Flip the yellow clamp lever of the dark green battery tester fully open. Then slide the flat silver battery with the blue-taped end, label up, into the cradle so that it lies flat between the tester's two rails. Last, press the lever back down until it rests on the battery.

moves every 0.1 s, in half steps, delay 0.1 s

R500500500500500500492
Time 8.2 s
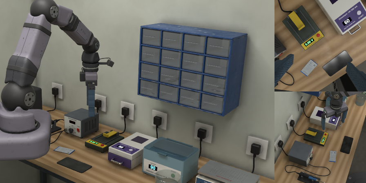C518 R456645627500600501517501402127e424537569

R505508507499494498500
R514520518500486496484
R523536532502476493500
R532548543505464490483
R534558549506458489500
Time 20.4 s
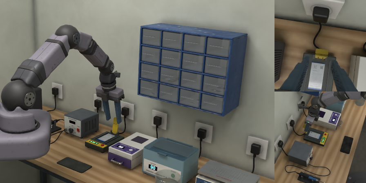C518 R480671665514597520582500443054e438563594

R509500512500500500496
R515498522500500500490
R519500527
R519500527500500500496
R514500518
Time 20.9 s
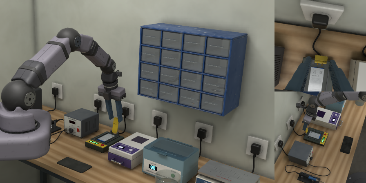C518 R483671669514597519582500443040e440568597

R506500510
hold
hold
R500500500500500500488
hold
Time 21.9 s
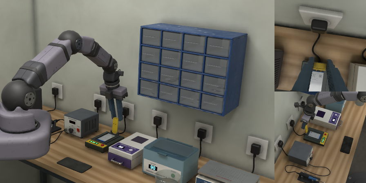C518 R483670669514597520582500443030e440566596

R475500465
R472506462500500500500
R472514462
R473522463
R476530466
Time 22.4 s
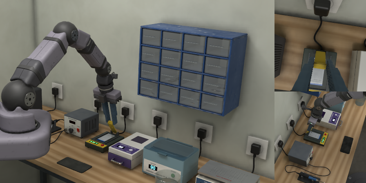C518 R476674658514597521582500443030e436559592

R478534472
R483534479
R487532484
R492528490
R495522493498500501490
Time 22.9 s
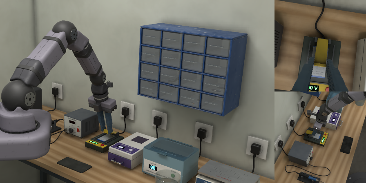C518 R472682654514597520582500443030e436559592

R497512497498500501490
R497508499500500500490
R497514499
R497520499
R497522499
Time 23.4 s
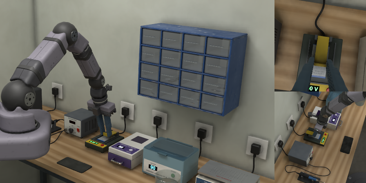C518 R472685653515597521582500442030e437560593

R497526497
hold
R497526497
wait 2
R499514498
R499504498
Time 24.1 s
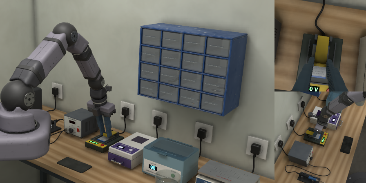C518 R472685653515596522582500442029e437561593

R500502500
R500504500496500501511
hold
R500502500
hold
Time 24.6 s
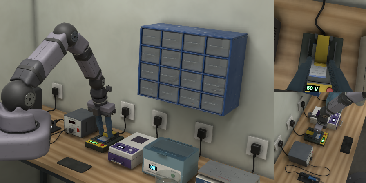C518 R472685653514597520582500442040e437561594

R500496500
R499480498
R499458496500500500517
R494434490
R489416483500500500528
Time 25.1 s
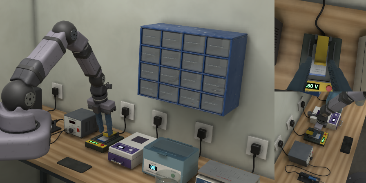C518 R471677652514597520582500442057e435555590

R486410480
R486416480500500500507
R490436485
R492458490
R496480495
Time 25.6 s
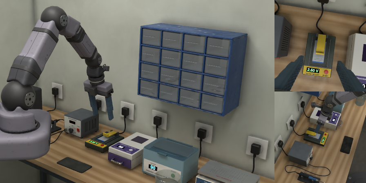C518 R468658648515597520582500442080e428544579

hold
R500500500
hold
hold
hold
